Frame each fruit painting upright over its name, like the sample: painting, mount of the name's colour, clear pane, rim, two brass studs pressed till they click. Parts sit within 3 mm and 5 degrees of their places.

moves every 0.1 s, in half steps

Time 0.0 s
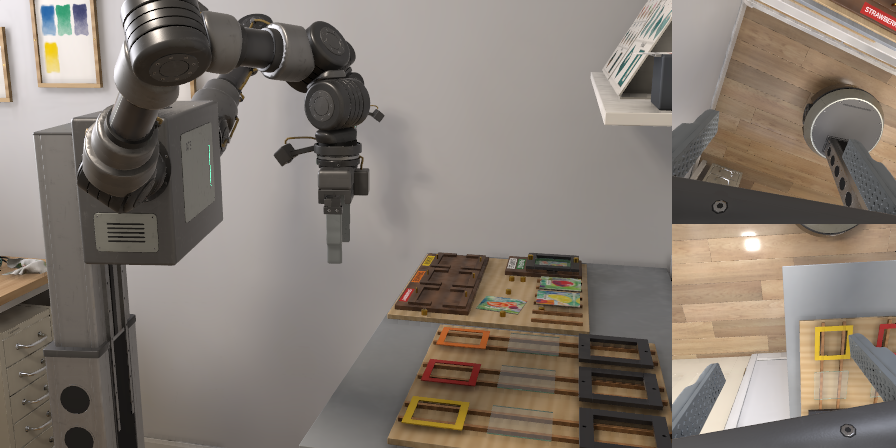C514 R498583537500600500510500599110e445504506 L502592758500600500490500401110e445507777

hold
B500500505
B500500518
L499500502 B500500536
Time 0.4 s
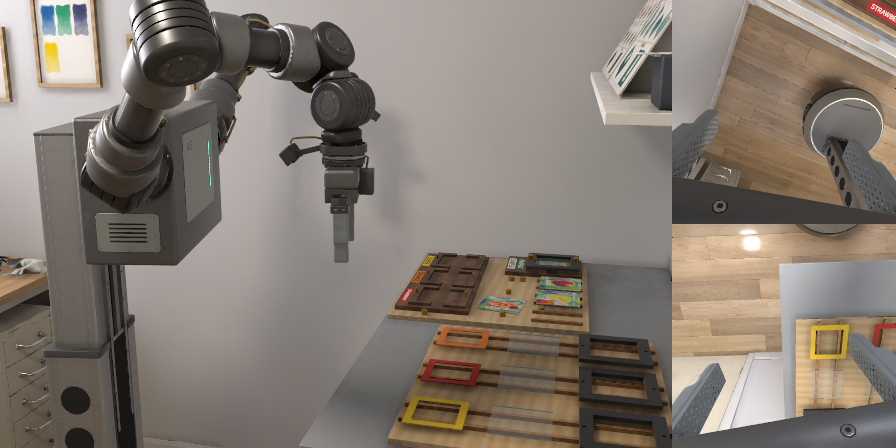C514 R502584540500600500507500600110e447504507 L498591761500600500493500400110e443507778

R502498505 B500500551
L497502505 B500500561
L497502505 B500500566
B500500566
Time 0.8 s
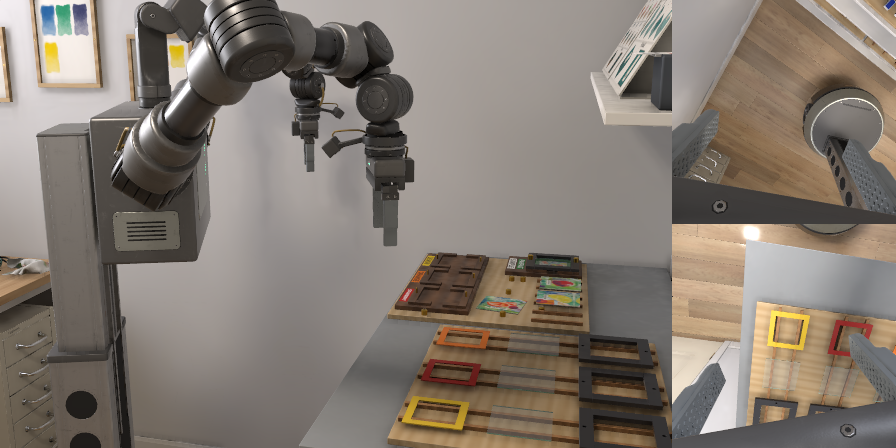C514 R518583562500600500488500599110e469504519 L474592779500600500511500401110e418507784

L498498499 B500500559
B500500547
B500500531
L502500496 B500500514
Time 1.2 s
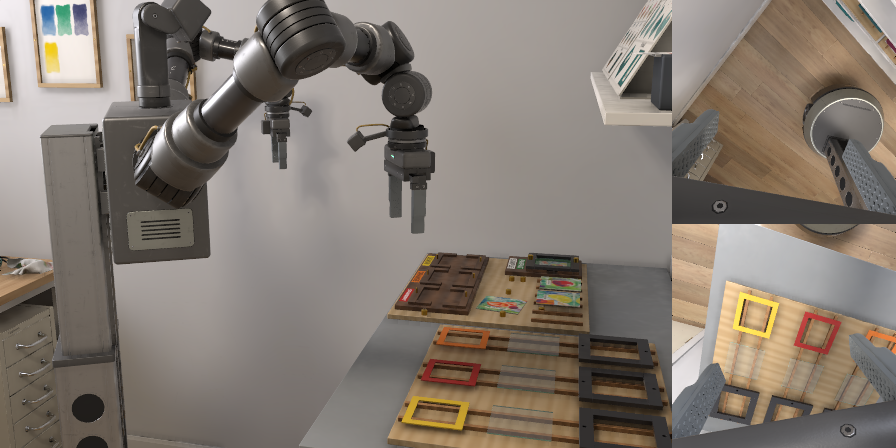C514 R527583578500600500476500597110e486504531 L456592787500600500524500403110e396507786

R501502494 L505498496 B502500508
L505498496 B506500513
B511500524
R502500505 L500502504 B516500536
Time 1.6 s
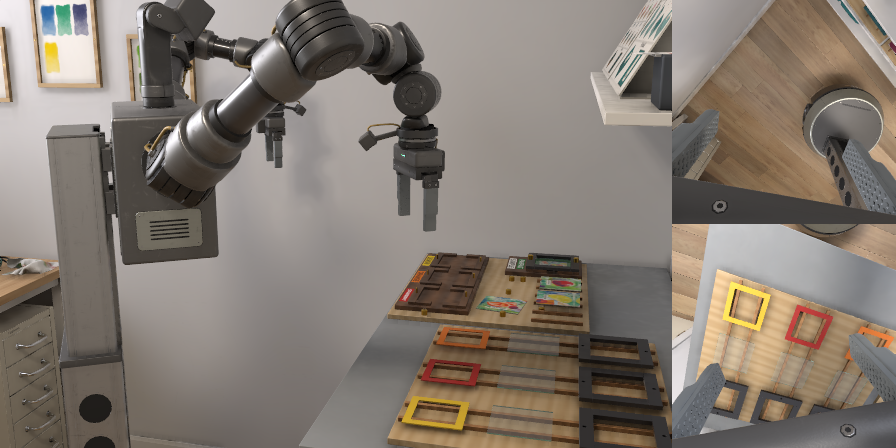C514 R533584584500600500471500596110e493504535 L452591790500600500529500404110e393507786

B520501546
R503500508 B524501555
B527502562
R502500501 L500500500 B530502568
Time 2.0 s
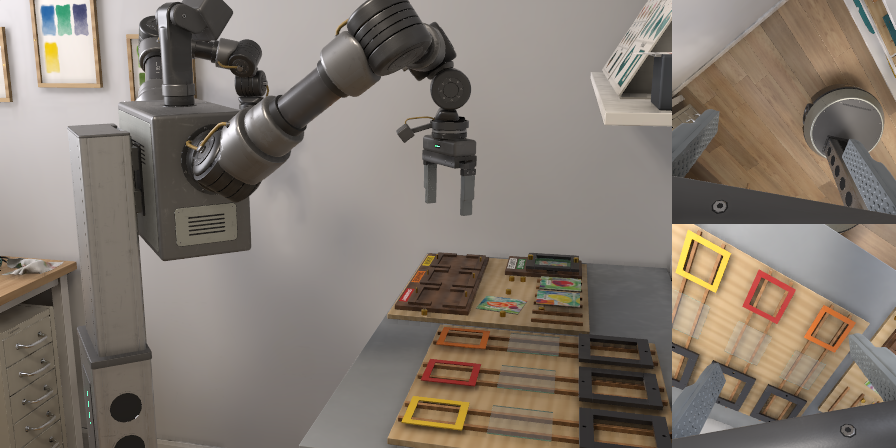C514 R548583608500600500458500591110e518504555 L438592800500600500542500409110e379507787

B532502573
B534502576
L498502504 B534503579
R498498504 B535503580
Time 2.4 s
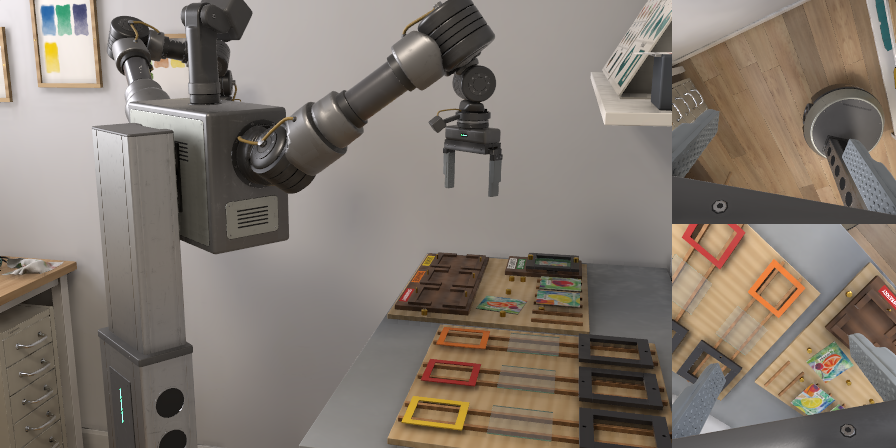C514 R567584655500600500436500577110e547504590 L410592811500600500564500423110e359507784

B535503580
L498500499 B533503574
B532502572
B529502565
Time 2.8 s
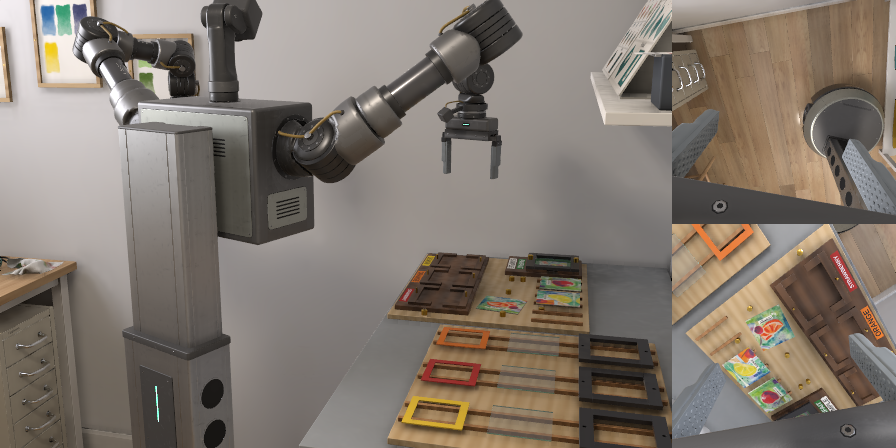C514 R572583697500600500420500560110e568504631 L385592815500600500580500439110e340507777

R499500497 B526502560
B523502553
L498498499 B519501542
R500498496 L501498498 B515501533
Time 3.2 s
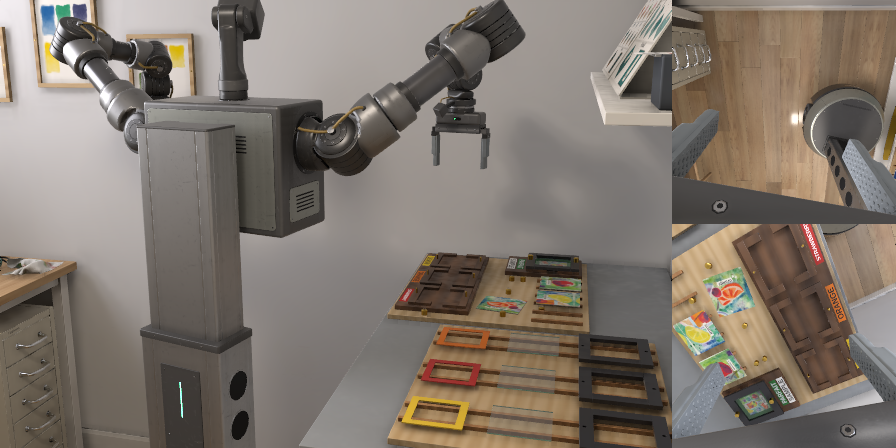C514 R571583724500600500413500549110e577504662 L369592815500600500587500451110e329507769

B510501523
L502498496 B506501514
R501500494 L503498499
hold
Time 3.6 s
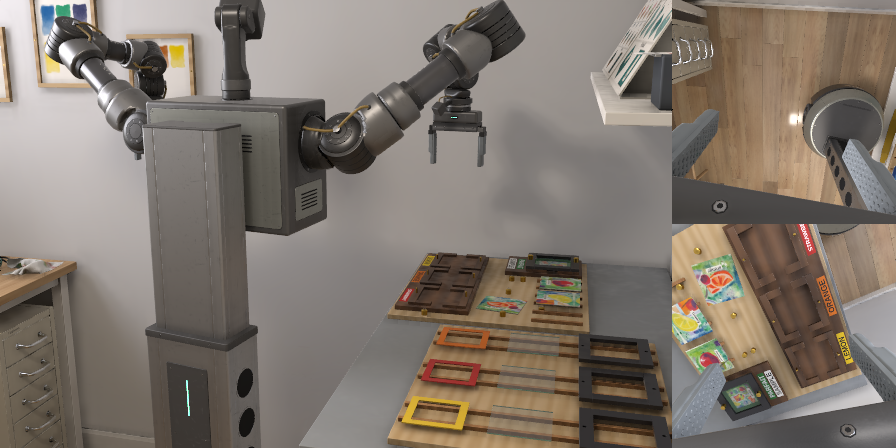C514 R570583732500600500411500545110e579504671 L365592815500600500589500455110e326507768

hold
hold
hold
hold
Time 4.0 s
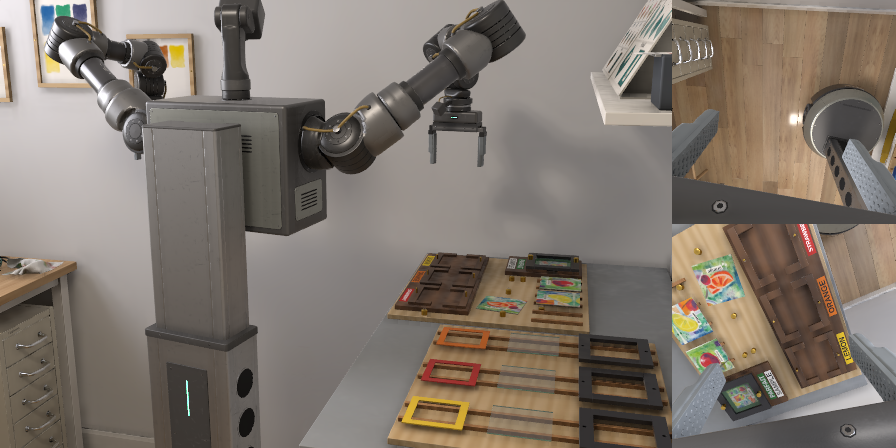C514 R570583732500600500411500545110e579504671 L365592814500600500589500455110e326507768

hold
hold
R504508493500484500496 B500500500
R509518487500466500500
